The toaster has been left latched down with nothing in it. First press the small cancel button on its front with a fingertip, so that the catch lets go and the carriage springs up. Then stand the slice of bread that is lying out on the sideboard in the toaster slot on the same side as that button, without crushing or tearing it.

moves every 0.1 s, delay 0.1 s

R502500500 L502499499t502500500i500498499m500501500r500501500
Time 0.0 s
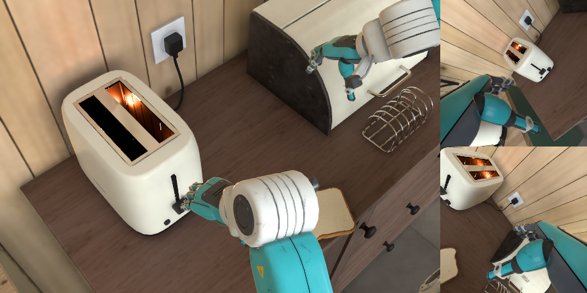C552 R540623376500600500434500575063t510492581i514569582m503570583r492570580l481569568e599604384 L501624320500600500566500425064t510508581i514431582m503430583r492430580l481431568e530615263

Lt510490501i500495498m500511500r500509501l500508504
Lt509480501m500518500r500518502l499511505
L502500500t505472501m499514502r499519501l497517505
Lt501466495m500518496r499519498l498518503
Lt501462484m501517494r500518496l502517501
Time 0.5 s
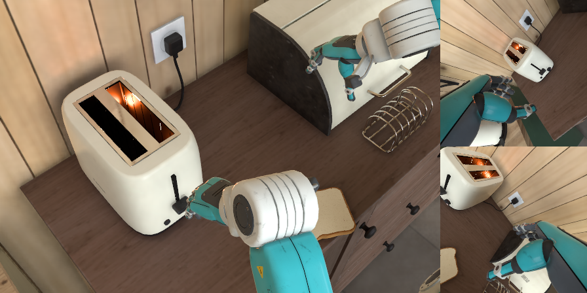C552 R540623376500600500434500575063t510492581i514569582m503570583r492570580l481569568e599604384 L501624320500600500566500425039t518485583i514426580m502447584r491449582l479447573e530615263

Lt501468478m501517493r502517494l505516498
Lm501515491r502516492l506515496
Lm500513490r502514490l506514494
Lm501512488r502513489l505511494
Lm500510487r502511488l503507494
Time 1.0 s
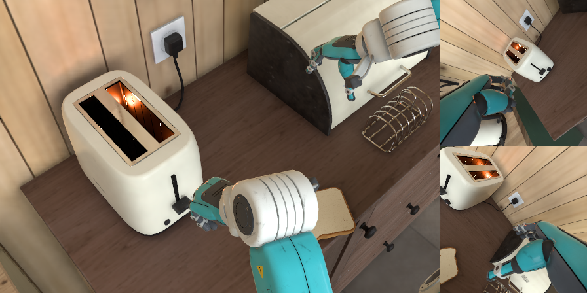C552 R540623376500600500434500575063t510492581i514569582m503570583r492570580l481569568e599604384 L501624320500600500566500425000t519447561i514426580m504473570r494475570l485472569e530615263

Lm500506489r501507489l503503496
Lm500502491r500503492l503500497
Lm500500494r500501493l503500497
Lm500498495r500500494l503501496
Lm500498495r500499494l502501496
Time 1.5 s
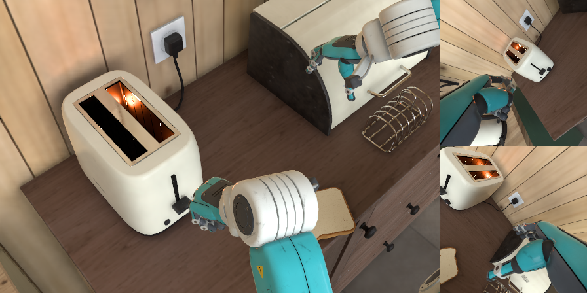C552 R540623376500600500434500575063t510492581i514569582m503570583r492570580l481569568e599604384 L501624320500600500566500425000t519447561i514426580m504480554r494484555l488479562e530615263

L503499499m500498495r500498495l502501495
L504499499m500497495r500498495l502501495
Lr500498495l501501495
Lr499497495l501501495
Lr499497496l501500495
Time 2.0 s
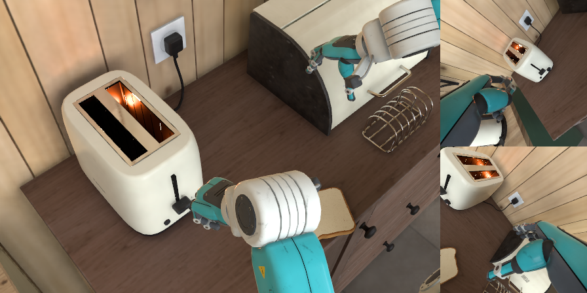C552 R540623376500600500434500575063t510492581i514569582m503570583r492570580l481569568e599604384 L501624320500600500566500425000t519447561i514426580m504476547r495481546l488481555e530615263

Lr499497497l501500495
L501503500l501499496
L497521503504502501500r500499499l500499496
L493540507509504503500l500499496
L491550511511505503500l500499496e485580514
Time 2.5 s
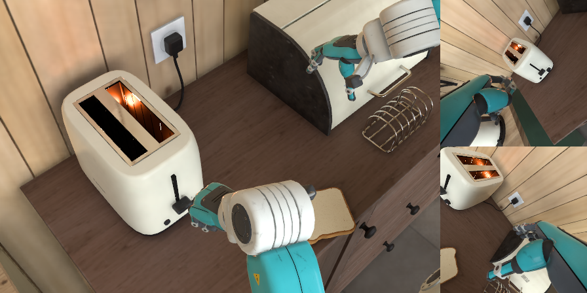C552 R540623376500600500434500575063t510492581i514569582m503570583r492570580l481569568e599604384 L500630321499600504565503424000t519447561i514426580m504476547r494477542l488480547e528619263

L491552512511505503500l500498496e497577517
L492553511511505503500l500498496e510565512
L492553511511504503500
R503499499 L491552511511504503500
L490552511511505503500
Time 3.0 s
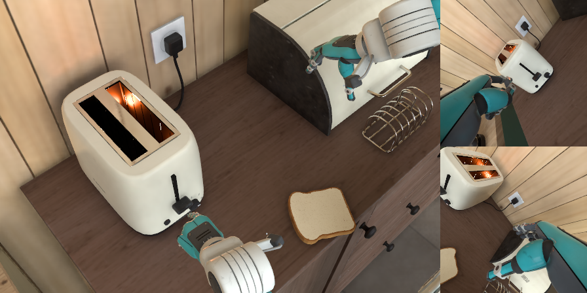C552 R540623376500600500434500575063t510492581i514569582m503570583r492570580l481569568e599604384 L494657328495597524557522421000t519447561i514426580m504476547r494477542l487478542e529655269

L490552511511505503500
L490552512511505503500
L490552512511505503500
L490548512510504503500
L494530508507502502500
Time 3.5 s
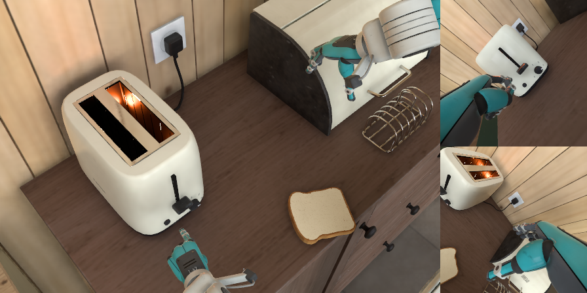C552 R540623376500600500434500575063t510492581i514569582m503570583r492570580l481569568e599604384 L488684334493590543549540423000t519447561i514426580m504476547r494477542l487478542e539671274

L499511503
hold
hold
hold
hold
hold
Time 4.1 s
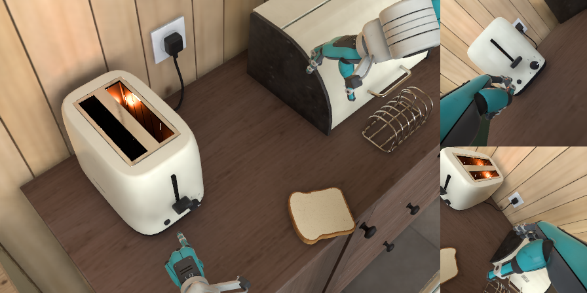C552 R540623376500600500434500575063t510492581i514569582m503570583r492570580l481569568e599603384 L486689336493588547548544424000t519447561i514426580m504476547r494477542l487478542e540674277

L501498500
hold
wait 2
L498511508
L493522516500501500500
L491521520
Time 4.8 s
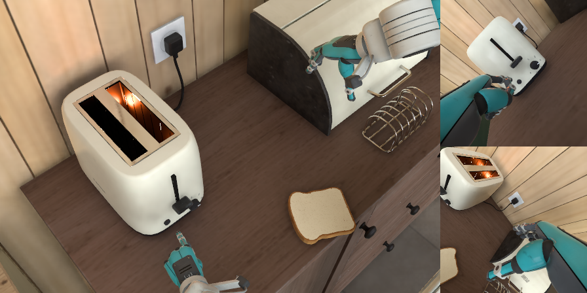C552 R540623376500600500434500575063t510492581i514569582m503570583r492570580l481569568e599603384 L486691337493588547548544424000t519447561i514426580m504476547r494477542l487478542e540674279

L491514518
L492506514
L493501511
L496499506
Li501499500
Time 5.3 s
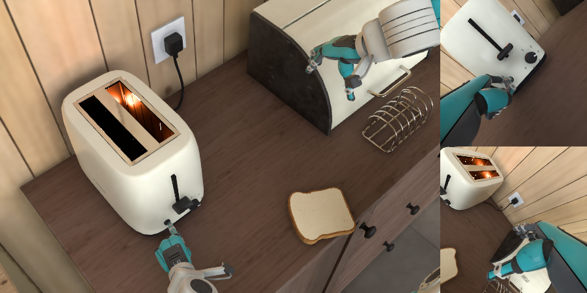C552 R540623376500600500434500575063t510492581i514569582m503570583r492570580l481569568e599603384 L480698346494588547547544424000t519447561i514426580m504476547r494477542l487478542e536674289

Li500495498
Li500493496
Li499490495
L506495496498499500500t496525518i499515501m500489525r499493525l500497517
L513486486495497499500t492547522i499517501m499471535r498470538l497482530
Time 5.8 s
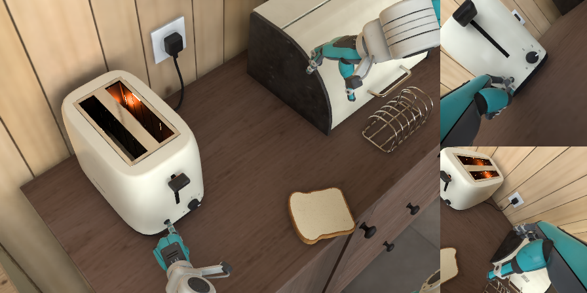C552 R540623376500600500434500575063t510492581i514569582m503570583r492570580l481569568e599604384 L480698346493588547547544424000t519447561i515428581m504476547r494477542l487478542e535673290

L525482485493496498500t492544517i499517500r497466533l493465526
L539486497491495497500t493529505i500504500m499479511r499472513l496469512e516507481
L548493510490495497500i500498501m500488503r500487502l500481500e519512496
L550496518490494497500l501492498
R502500501 L550498521491494497500r500498500
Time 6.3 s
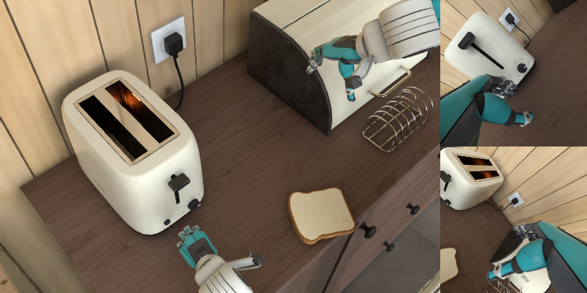C552 R540623376500600500434500575063t510492581i514569582m503570583r492570580l481569568e599603384 L494693344494594535553532422040t510495583i514444583m503446582r492443580l481445573e542676281

L549498521491494498500m500499500l501498500
L549498520490494498500
L549498520490494497500
L550498521490495497500
L550498521490495497500e514506532
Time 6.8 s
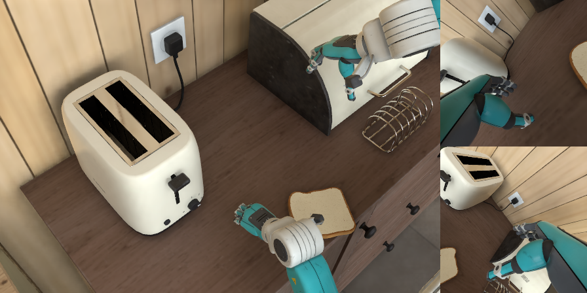C552 R540623376501600500434500575063t510492581i514569582m503570583r492570580l481569568e599603384 L519692354496598517563516424044t510496582i514442583m503442583r492442580l482441572e551683290

L549498521491495497500e505501531
L549498521491494497500e498496532
L539499516492496498500e496495527
L520499507496498500500
hold
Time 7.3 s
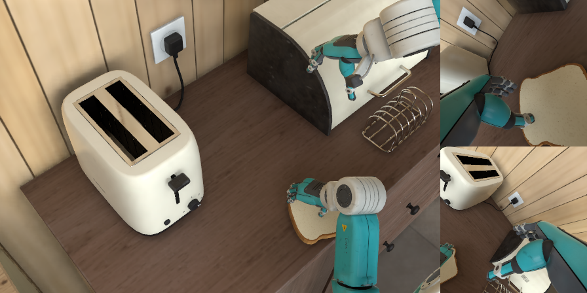C552 R540623376500600500434500575063t510492581i514569582m503570583r492570580l481569568e599603384 L543691365500600501571501429044t510496582i514442583m503442583r492441580l482441572e554683305

hold
hold
hold
L501500500
L501505500
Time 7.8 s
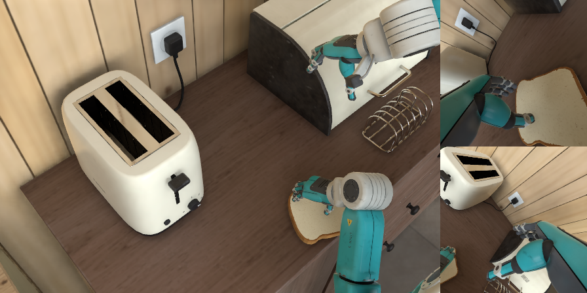C552 R540623376500600500434500575063t510492581i514569582m503570583r492570580l481569568e599603384 L544691365499600500571500429044t510496582i514442583m503442583r492441580l482441572e554683306

L501513500e496500495
L501518499e496500493
L501516499
L499511495500504500500
L495505489500510500500
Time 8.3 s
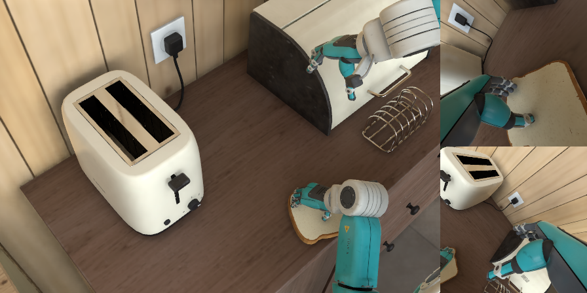C552 R540623376500600500434500575063t510492581i514569582m503570583r492570580l481569568e599604384 L544698365500600500570500429044t510496582i514442583m503442583r492441580l482441572e554684303

L491501484500515500500t500499500i500499500r500504500l500501500
L490500482500518500500t500491500i500503500m500503500r500505500l500504500
L490500481500518500500t501484499i500507500m500505500l500504500
L490500481500518500500t501483497i500509499m500506499r500503500l500503500
L490500482500517500500t500490498m500506499r500505500l500505500
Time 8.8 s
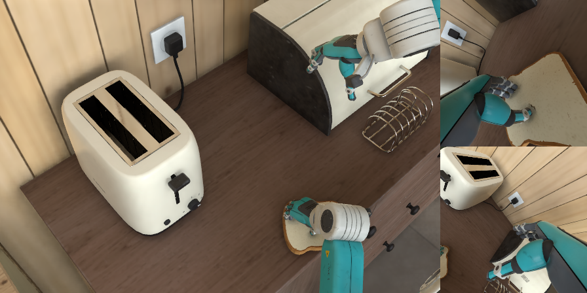C552 R540623376500600500434500575063t510492581i514569582m503570583r492570580l481569568e599604384 L539699357500600500548500412031t511486582i514445583m503445583r492446580l482445572e547681292

L490500482500517500500i500506499m500507499r500508500l500508500
L490500482499517500500t499501500m500505500r500508500l500507500
L490500482499518500500t499502501i500502500l500505500
L490500482500518500500t499503501m500502500r500503500l500503500
L490500482500517500500r500502500
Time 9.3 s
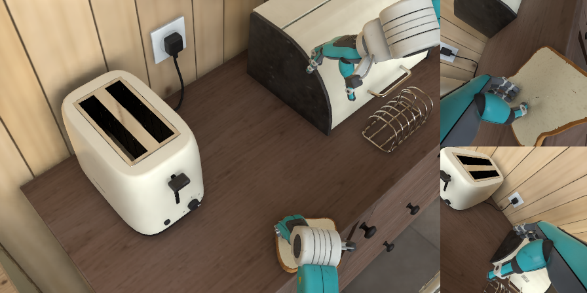C552 R540623376500600500434500575063t510492581i514569582m503570583r492570580l481569568e599604384 L534699348500600500518500402020t511481581i514452582m503452582r492455580l482454572e539673279

L493500486500513500500r500502500l500502500
L497499493500507500500t499502500
Lm500501500
hold
hold
L502500499
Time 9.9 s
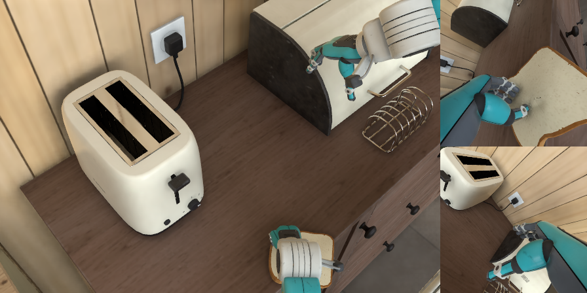C552 R540623376500600500434500575063t510492581i514569582m503570583r492570580l481569568e599604384 L531699344500600500502500400022t511484581i514452582m503453582r492457580l482456572e534666273

hold
Lt499502500i500499500r500499500l500499500
L501499500t499505501i500497501m500497501r500495500l500495500
L501497500t499507501i500495501m500494501r500490500l500491500
L501495499t499507500i500495500m500494500r500490500l500491500
L502493499504499501500t500506500l500494500
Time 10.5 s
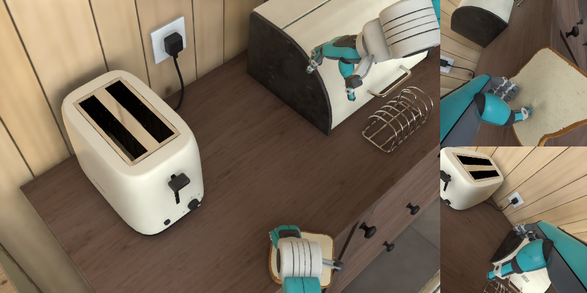C552 R540623376500600500434500575063t510492581i514569582m503570583r492570580l481569568e599604384 L531698343500600500502500400030t510488582i514448583m503449583r492450580l482450572e534666273

L502490499511497501500l500496500
L505489498516495502500t500501500
L509491498518495502500
L513495498518495502500
L515497498518495502500
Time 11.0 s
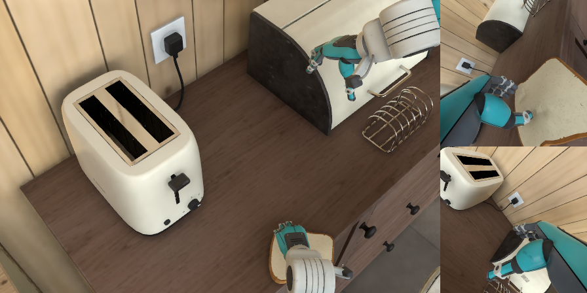C552 R540623376500600500434500575063t510492581i514569582m503570583r492570580l481569568e599604384 L533694344497597523508523403037t510492582i514446583m503446583r492446580l482444572e538665266

L516497499518495503500
L517497499518496503500
L517498498518496502500
L517499497518496502500
L517499497518496503500
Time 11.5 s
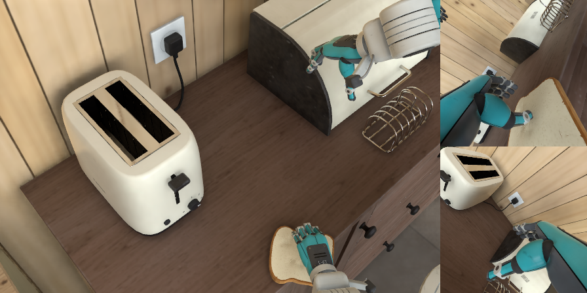C552 R540623376500600500434500575063t510492581i514569582m503570583r492570580l481569568e599604384 L540693344490585552514553416037t510492582i514446583m503446583r492446580l482444572e554669259

L518499496518496503500
L519499495518497503500
L520499495518498503500
L520500494518499503500
L519503493519500504500
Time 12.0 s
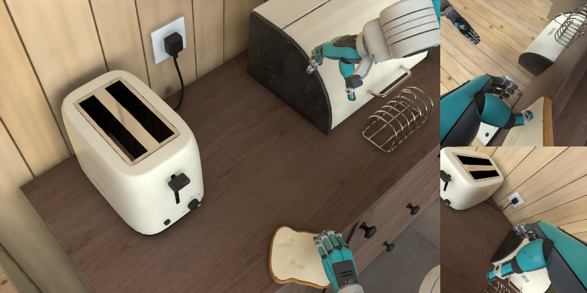C552 R540623376500600500434500575063t510492581i514569582m503570583r492570580l481569568e599604384 L549692342482563575515577438037t510492582i514446583m503446583r492446580l482444572e568669256

L515508493519500504500
L510514493518500504500
L506520494518500504500
L503523494519500505500
L497519496517500504500
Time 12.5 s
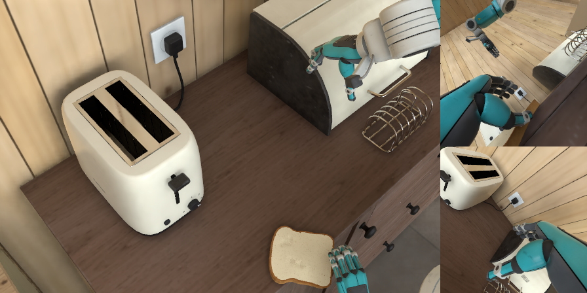C552 R540623376500600500434500575063t510492581i514569582m503570583r492570580l481569568e599604384 L555698339478534591508594467037t510492582i514446583m503446583r492446580l482444572e571672259

L489512498513501503500
L482505500509501502500
L479500502506500502500
L483499502504499501500
L492499501
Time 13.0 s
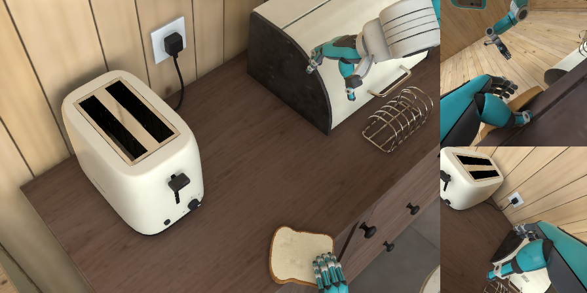C552 R540623376500600500434500575063t510492581i514569582m503570583r492570580l481569568e599604384 L547702339477515596503599485037t510492582i514446583m503446583r492446580l482444572e566679268

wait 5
L501500500
hold
hold
L502500500
hold
hold
hold
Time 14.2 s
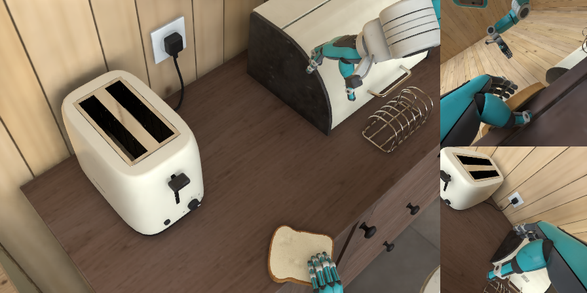C552 R540623376500600500434500575063t510492581i514569582m503570583r492570580l481569568e599604384 L546702339477514596503599486037t510492582i514446583m503446583r492446580l482444572e565680269

Lt501491501i500504501m499503501r500504500l499503500
Lt501492501i501503501
Lt501491500i501503501r500504500
Lt501491500i500503501m500503501r500504500l500503500
Li500504500m500503500r500504500l501503500
Li500505499m500504500r500504500
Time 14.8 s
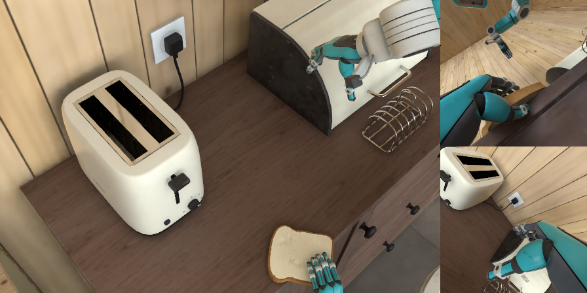C552 R540623376500600500434500575063t510492581i514569582m503570583r492570580l481569568e599604384 L546702339477514596503599486023t511482583i515449584m502449584r492451580l481448572e565680269

Li500506499m500504499r500503500l501502500
Lm500504500
Li500503500m500504500
Li499504500m500504500
Lt500500499m500504499
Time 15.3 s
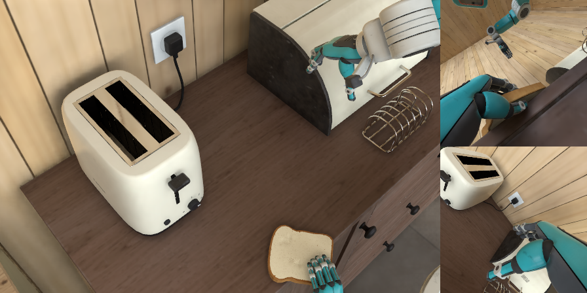C552 R540623376500600500434500575063t510492581i514569582m503570583r492570580l481569568e599604384 L546702339477514596503599486012t512478583i514456583m502455584r492455580l482451572e565680269

Li500504499m500504499
hold
L499496501498500500500
L491484504492500498500t500499500
L484472508485500497500
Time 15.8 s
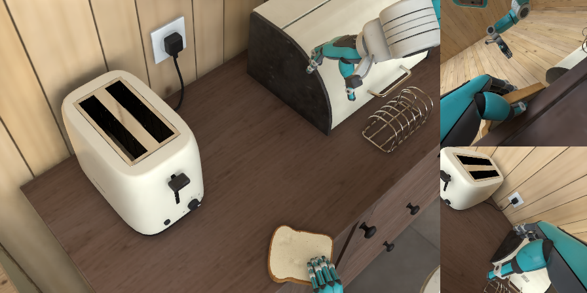C552 R540623376500600500434500575063t510492581i514569582m503570583r492570580l481569568e599604384 L545702339477515596504599485009t512479582i514461583m502460583r492455580l482451572e565679269

L482465510482500496500
L482463510482500495500
L481463510482500494500
L479463510484499493500
L477465507490496489500
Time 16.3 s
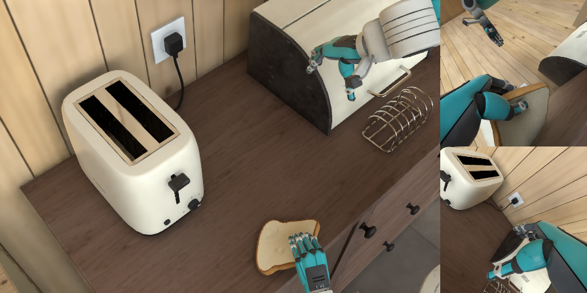C552 R540623376500600500434500575063t510492581i514569582m503570583r492570580l481569568e599604384 L535686344479544587512590457008t512479582i514461583m502460583r492455580l482451572e559670258

L476468503496493486500
L477473500500491484500
L477477499503491484500
L478478498505490484500
L478478498505490484500
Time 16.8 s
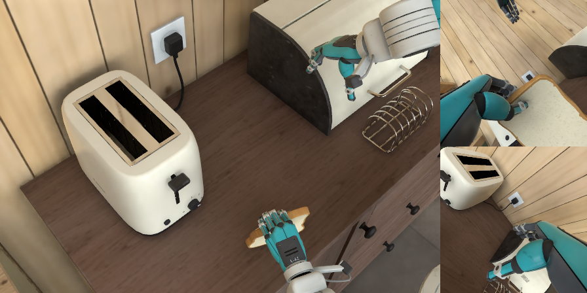C552 R540623376500600500434500575063t510492581i514569582m503570583r492570580l481569568e599604384 L523671345483555582538580454008t512479582i514461583m502460583r492455580l482451572e557671260

L478478498504490483500
L478478499504490484500
L478477498505490484500
L479476497505490484500
L480475496505490484500
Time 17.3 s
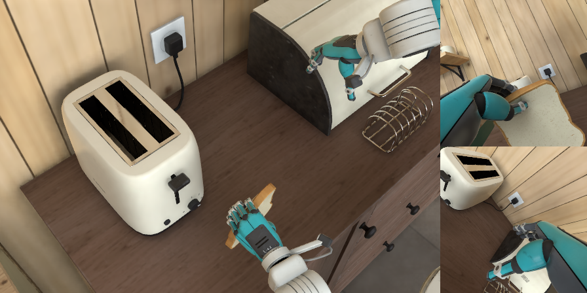C552 R540623376500600500434500575063t510492581i514569582m503570583r492570580l481569568e599604384 L511660345485553583567568469008t511479582i514461583m502460583r492455580l482451572e555678271

L481473495505490485500
L482471494506490485500
L483471493506490485500
L483471493506490485500
L483470493506490485500
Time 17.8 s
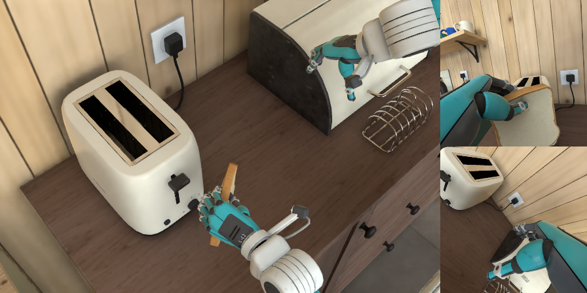C552 R540623376500600500434500575063t510492581i514569582m503570583r492570580l481569568e599604384 L500646342484549586587548489008t511479582i514461583m502460583r492455580l482451572e544678282

L482470494506490485500
L482471495506489485500
L481473500506488486500
L479476506506488487500
L476481515505486489500
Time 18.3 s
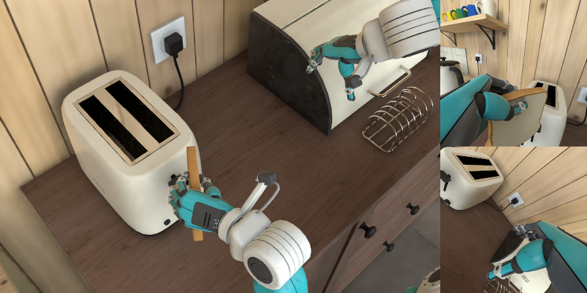C552 R540623376500600500434500575063t510492581i514569582m503570583r492570580l481569568e599604384 L490631340480544588597522511008t511479582i514461583m502460583r492455580l482451572e529668291

L473486524504485490500
L472492533504484493500
L472497539503484496500
L472501543502484497500
L472501543502484497500
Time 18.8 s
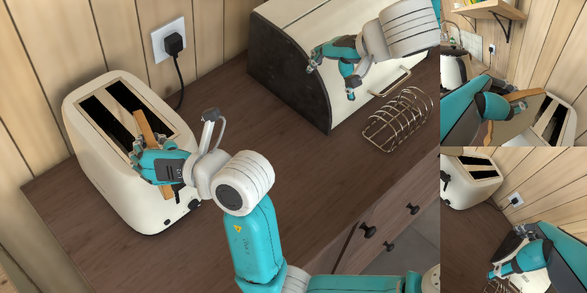C552 R540623376500600500434500575063t510492581i514569582m503570583r492570580l481569568e599604384 L474626353464541584593505537008t511478582i514461583m502460583r492455580l482451572e523657307

L474501541502485498500
L476501538501487499500
L481501531501490500500
L485500524501493500500
L490500516500495500500
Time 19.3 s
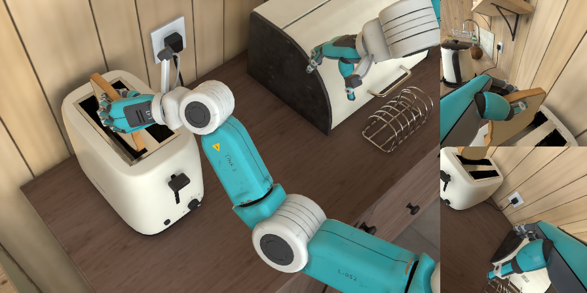C552 R540623376500600500434500575063t510492581i514569582m503570583r492570580l481569568e599603384 L459626372446541573581500559008t511478582i514461583m502460583r492455580l482451572e525642326

L497500507
L502500501
hold
hold
hold
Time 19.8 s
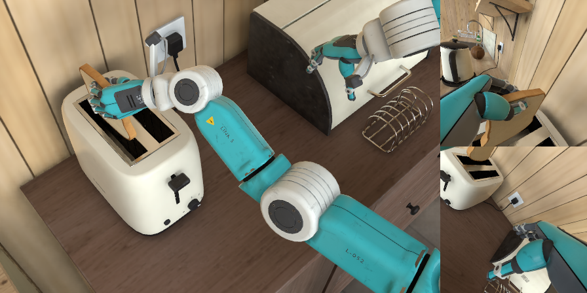C552 R540623376500600500434500575063t510492581i514569582m503570583r492570580l481569568e599603384 L455626377443541571578500563008t511478582i514461583m502460583r492455580l482451572e527631330

hold
hold
hold
hold
hold
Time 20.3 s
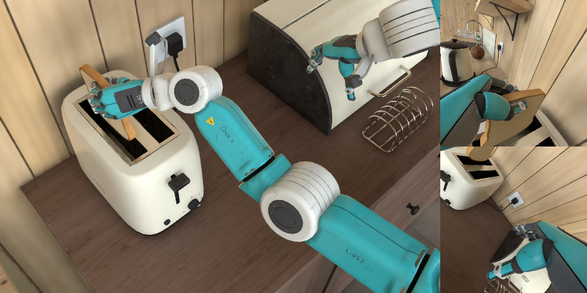C552 R540623376500600500434500575063t510492581i514569582m503570583r492570580l481569568e599603384 L455626377443541571578500563008t511478582i514461583m502460583r492455580l482451572e527631330

hold
hold
hold
hold
hold
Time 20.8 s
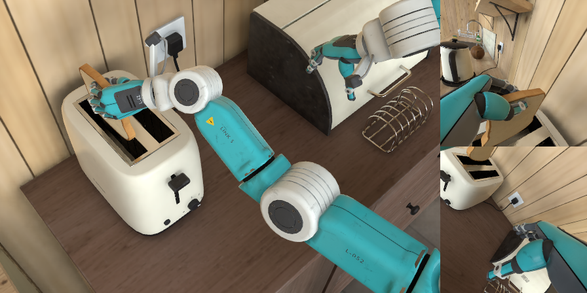C552 R540623376500600500434500575063t510492581i514569582m503570583r492570580l481569568e599603384 L455626377443541571578500563008t511478582i514461583m502460583r492455580l482451572e527631330

hold
hold
hold
hold
hold
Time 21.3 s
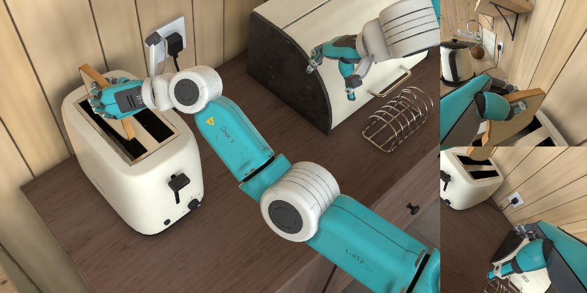C552 R540623376500600500434500575063t510492581i514569582m503570583r492570580l481569568e599603384 L455626377443541571578500563008t511478582i514461583m502460583r492455580l482451572e527631330

hold
hold
hold
hold
hold
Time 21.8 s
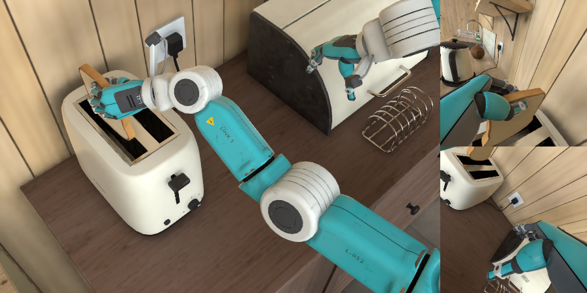C552 R540623376500600500434500575063t510492581i514569582m503570583r492570580l481569568e599603384 L455626377443541571578500563008t511478582i514461583m502460583r492455580l482451572e527631330

hold
hold
hold
L504506498500503500500
L505513498500506500500
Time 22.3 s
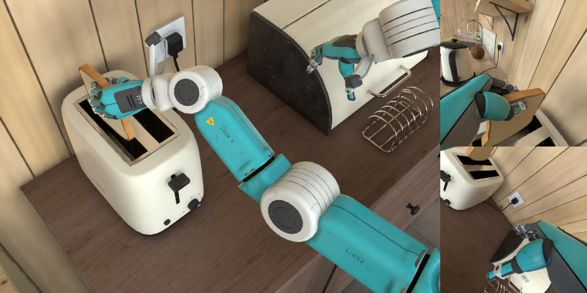C552 R540623376500600500434500575063t510492581i514569582m503570583r492570580l481569568e599603384 L455626377443541571578500563008t511478582i514461583m502460583r492455580l482451572e527631330

L504517498500505500500
L503517498
L503518498
L503520498
L502522498
